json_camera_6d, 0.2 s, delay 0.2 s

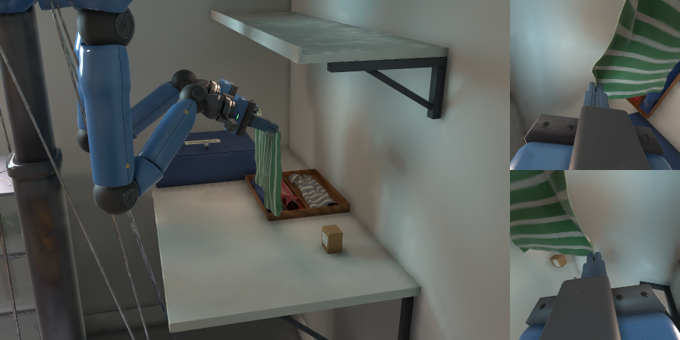R 46 -113 1416, 90 30 33, 38 -89 -23, 2. L -6 -189 1625, 90 30 33, -38 89 23, 3. Base. Camera 709, -1 -94 -35
{"right": {"position": [0.046, -0.113, 1.416], "rotation": [-0.222, -0.336, 0.915, 0.384, -0.893, -0.235], "gripper": 0.002}, "left": {"position": [-0.006, -0.189, 1.625], "rotation": [0.225, 0.337, -0.914, -0.385, 0.893, 0.235], "gripper": 0.003}, "base": [0.000, 0.000, 0.000]}

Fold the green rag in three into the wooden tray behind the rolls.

{"right": {"position": [0.047, -0.111, 1.413], "rotation": [-0.223, -0.340, 0.914, 0.384, -0.892, -0.238], "gripper": 0.000}, "left": {"position": [-0.005, -0.188, 1.621], "rotation": [0.225, 0.342, -0.912, -0.385, 0.891, 0.239], "gripper": 0.001}, "base": [0.000, 0.015, 0.000]}
